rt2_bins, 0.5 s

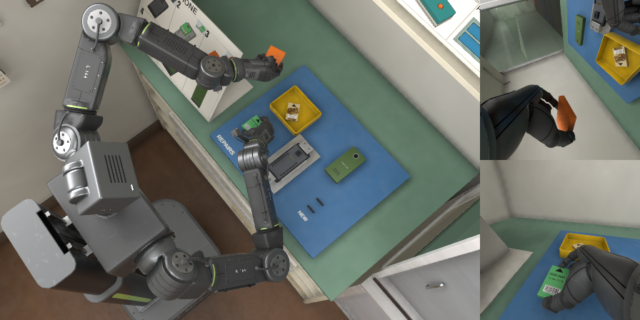R 524 39 46, 3 64 -77, 100 -4 0, 38, tips 13 4 105, 13 72 105, 6 37 54, -8 34 49, -18 33 45. L 629 92 253, 85 31 -42, -34 94 0, 27, tips 13 -13 105, 13 -67 105, 6 -38 53, -9 -36 47, -18 -35 43. Base. Camera 157 -394 1448, 18 25 -95, 78 -62 -2

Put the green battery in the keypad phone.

0 123 46 137 114 137 132 182 128 128 128 128 128 128 128 129 127 128 129 127 128 129 127 128 128 128 128 128 128 216 127 128 128 128 128 128 128 128 128 128 128 128 128 128 128 128 128 128
